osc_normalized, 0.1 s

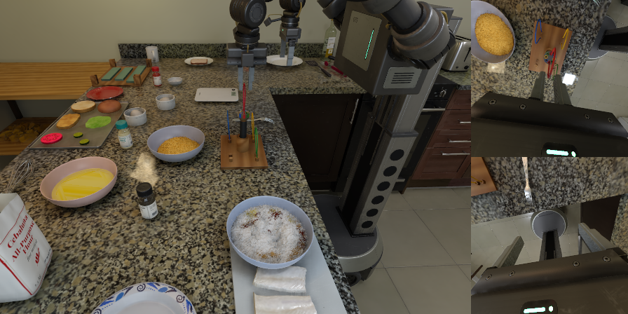R 375 -95 255, 0 0 -100, 0 -100 0, 110. L 578 220 262, -1 -11 -99, -100 4 1, 18. Camera 681 1016 559, -8 -81 -58, -100 9 1

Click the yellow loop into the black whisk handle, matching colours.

[0.000, 0.000, 0.000, 0.000, 0.000, 0.000, -1.00, 0.005, 0.000, 0.025, 0.004, -0.006, -0.021, 0.46]
